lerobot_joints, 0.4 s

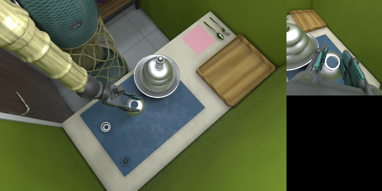R joints 148 -5 12 136 149 -38 5, 638 -13 330, 59 48 -65, 64 -77 1, 43. Torso joints 753. Camera 780 -78 1116, -18 15 -97, 63 78 0
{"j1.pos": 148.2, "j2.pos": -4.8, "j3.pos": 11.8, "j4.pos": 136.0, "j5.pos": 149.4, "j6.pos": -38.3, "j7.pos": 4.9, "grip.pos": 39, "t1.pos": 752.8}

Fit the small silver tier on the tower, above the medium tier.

{"j1.pos": 156.1, "j2.pos": -3.3, "j3.pos": 21.0, "j4.pos": 135.5, "j5.pos": 147.2, "j6.pos": -29.0, "j7.pos": 8.4, "grip.pos": 28, "t1.pos": 752.2}
